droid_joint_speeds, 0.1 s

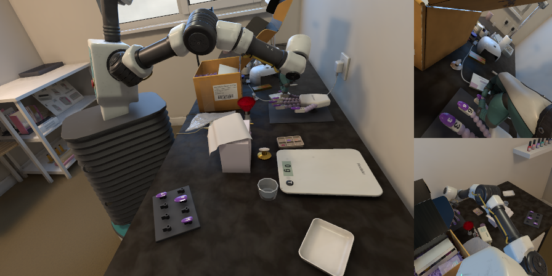R joints -41 133 59 17 62 74, 613 -430 810, 1 4 -100, 56 83 4, 1, tips 18 35 107, 18 56 108, 7 44 65, -10 42 58, -21 41 52. Torso joints 137. Base. Camera -16 -1055 1195, 32 77 -55, 87 -47 -16

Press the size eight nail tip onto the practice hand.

[-0.02, 0.01, -0.01, 0.02, 0.00, -0.01, 1.00, 0.000, 0.000, 0.000, 0.000, 0.000, 0.000, 0.000, 0.000, 0.000, 0.000, 0.000, 0.000, 0.000, 0.000, 0.000, 0.000, 0.000, 0.000, 0.00]
